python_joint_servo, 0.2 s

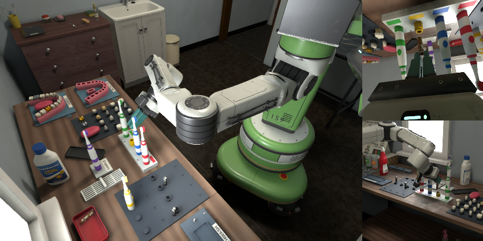R joints 17 93 96 115 -44 -101 -108, 613 -441 116, 71 -27 -65, 36 93 0, 10. Torso joints 210. Camera 1027 38 711, -61 -39 -68, -55 84 1
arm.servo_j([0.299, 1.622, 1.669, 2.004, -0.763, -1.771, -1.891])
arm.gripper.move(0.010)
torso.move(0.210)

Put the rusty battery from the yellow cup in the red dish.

arm.servo_j([0.259, 1.675, 1.607, 1.971, -0.846, -1.716, -1.789])
arm.gripper.move(0.000)
